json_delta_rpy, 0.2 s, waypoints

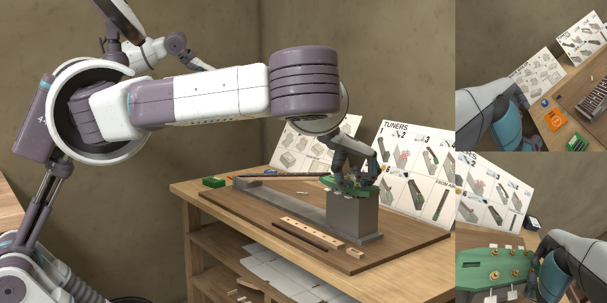R 725 -249 168, 6 -4 -100, 91 -40 7, 6, tips 23 39 133, 26 77 135, 9 54 89. L 562 517 351, 1 0 -100, -100 0 -1, 42, tips 22 -16 147, 21 -101 148, 9 -55 93. Base. Camera -19 -1274 566, 33 92 -23, 94 -35 -4

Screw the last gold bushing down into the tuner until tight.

{"right": {"position": {"x": 1.5, "y": -0.5, "z": 0.4}, "rotation": {"roll": 0.2, "pitch": -0.1, "yaw": 19.5}, "thumb": {"thumb_x": 0.2, "thumb_y": 0.1, "thumb_z": 0.0}, "index": {"index_x": 0.0, "index_y": 0.0, "index_z": -0.1}, "middle": {"middle_x": -1.0, "middle_y": -0.2, "middle_z": 3.0}}, "left": {"position": {"x": -0.2, "y": -0.2, "z": 0.1}, "thumb": {"thumb_x": -0.9, "thumb_y": -0.8, "thumb_z": -0.2}, "index": {"index_x": -0.1, "index_y": 0.0, "index_z": 0.0}, "middle": {"middle_x": 0.0, "middle_y": 0.0, "middle_z": -0.5}}}
